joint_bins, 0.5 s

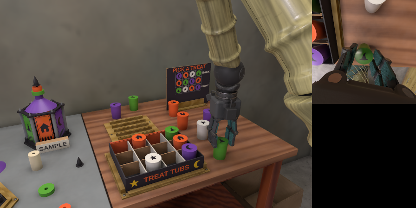R joints 146 8 -65 138 57 -33 -50, 286 -594 873, 0 0 -100, -90 -44 0, 46. Torso joints 535. Base. Camera 288 124 1302, 27 -87 -40, -96 -29 -1

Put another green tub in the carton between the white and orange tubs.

139 117 121 127 102 118 150 94 128 128 128 128
